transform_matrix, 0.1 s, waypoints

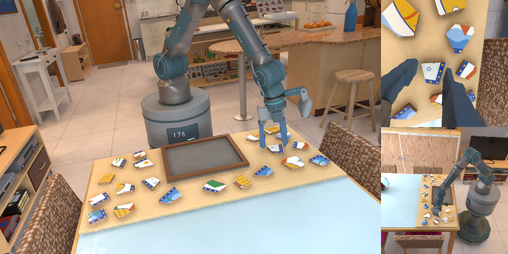R 525 302 792, 7 17 -98, 37 91 19, 57. Base. Camera 1309 -118 1295, -89 12 -43, 19 98 -11
matrix: -0.926 0.371 0.072 0.525 0.378 0.910 0.173 0.302 -0.001 0.187 -0.982 0.792; gripper: 0.057
base: 0.000 0.000 0.000

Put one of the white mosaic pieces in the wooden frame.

matrix: -0.927 0.370 0.070 0.525 0.376 0.912 0.166 0.302 -0.002 0.180 -0.984 0.779
base: 0.000 0.000 0.001
